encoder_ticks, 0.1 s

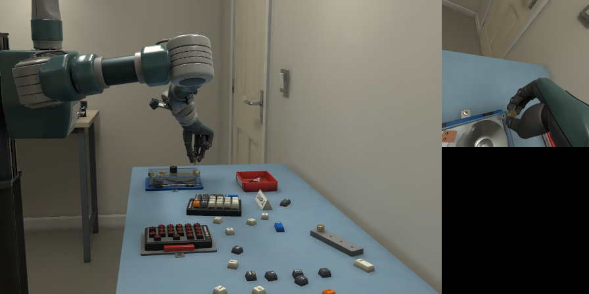R joints 100 16 -110 113 -123 49 -115, 442 149 923, 0 0 -100, 66 75 0, 8, tips 16 35 124, 24 57 125, 7 58 126, -10 43 56, -22 42 51. Torso joints 674. Base. Camera 297 -1285 1246, 15 97 -20, 99 -15 1
3188,2228,794,3335,648,2605,740,8,16,35,124,24,57,125,7,58,126,-10,43,56,-22,42,51,674,0,0,2048

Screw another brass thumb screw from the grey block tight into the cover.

3179,2223,791,3332,636,2606,746,0,17,46,120,23,51,123,6,52,123,-10,43,56,-21,41,52,674,0,0,2048
